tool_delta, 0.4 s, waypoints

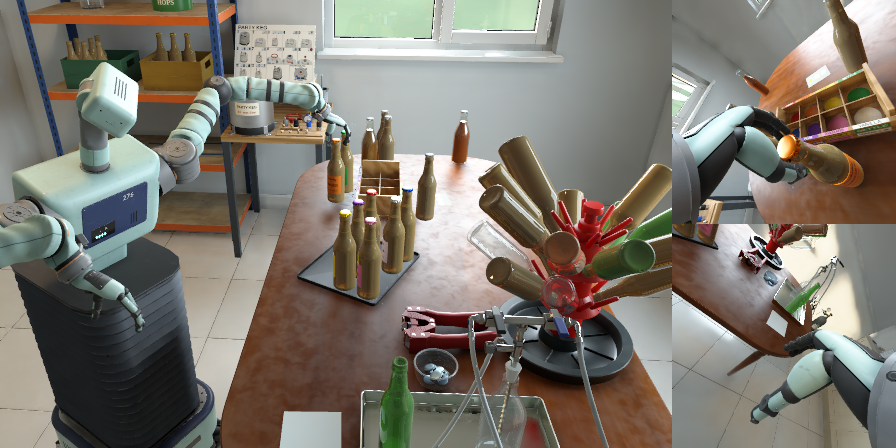R -418 681 838, 0 100 0, 97 0 -26, 81, tips 13 -10 103, 18 89 104, 3 90 105. L 4 691 1789, 0 100 0, -90 0 -44, 46, tips 13 -10 104, 20 -68 105, 5 -69 105. Base. Camera 899, 0 49 87, 100 0 0

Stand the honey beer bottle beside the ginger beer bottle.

R500500500500500500500 L514507454500500503500t500499500i500500500m500500500 B500500500
